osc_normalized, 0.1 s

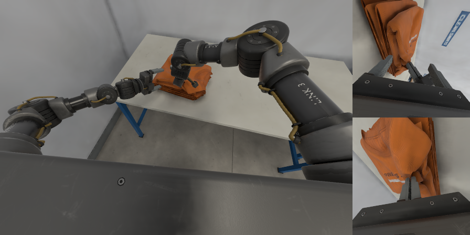R 677 24 125, 60 0 -80, -75 34 -56, 3. L 641 144 150, 73 -61 -31, 23 -20 95, 95. Base. Head 5 60. Camera 117 6 642, 50 4 -87, 9 -100 0

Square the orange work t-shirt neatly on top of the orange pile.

[-0.016, 0.004, -0.012, 0.000, 0.000, 0.000, 1.00, 0.000, 0.000, 0.000, 0.000, 0.000, 0.000, -0.73, 0.000, 0.000, 0.000, 0.000, 0.000]
